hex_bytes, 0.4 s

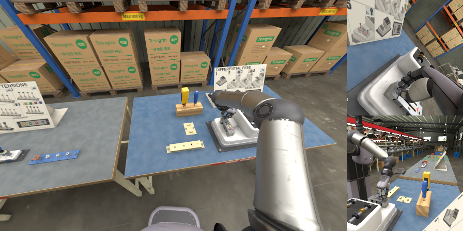R 311 527 467, 1 100 1, 99 -1 15, 3, tips 12 32 104, 19 47 105, 6 47 104, -9 33 51. Base. Camera 653, 0 74 67, 100 0 0

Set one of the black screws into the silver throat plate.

8177F2809800800800FFF800800800800800800800800800800800800800800800
